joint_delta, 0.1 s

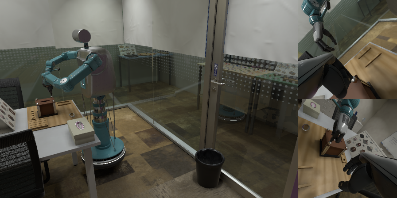R joints 74 76 -82 125 74 -45 6, 418 -249 951, 0 0 -100, 70 71 0, 30, tips 15 25 124, 24 69 126, 7 70 125. L joints 65 17 -72 96 72 -64 -20, 415 -55 913, 0 0 -100, -2 100 0, 0, tips 21 -44 80, 17 -48 124, 6 -44 75. Torso joints 325. Base. Camera 530 2005 1517, -45 -82 -34, -87 49 -2

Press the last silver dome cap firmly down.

R500499500499500500500501t500500500 L491498496489498508488500t500500500i500499500m500500500
